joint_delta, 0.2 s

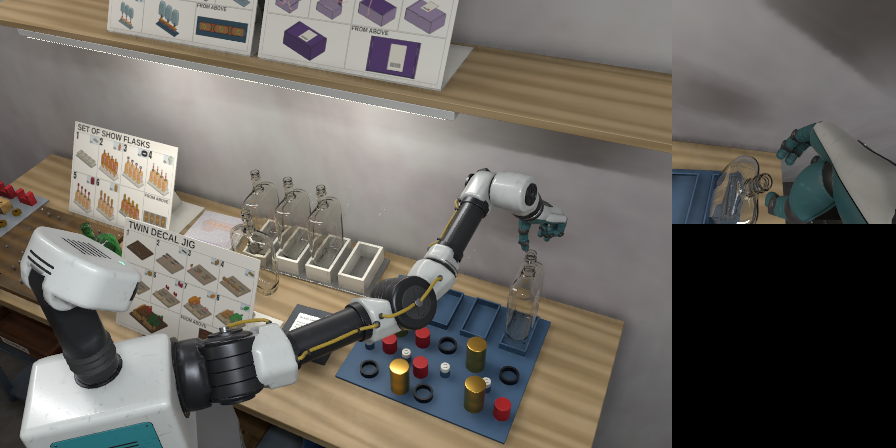R joints 47 70 43 30 -73 20, 313 -856 327, 0 0 -100, 39 -92 0, 42, tips 15 18 124, 24 75 125, 7 76 125, -10 40 66, -22 39 59. Torso joints 384. Base. Camera -670 -276 1328, 75 -11 -65, -21 -97 -8

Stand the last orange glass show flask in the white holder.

R429515527549516533501t500500500i500499500m500500500r500500500l500500500 B500500500
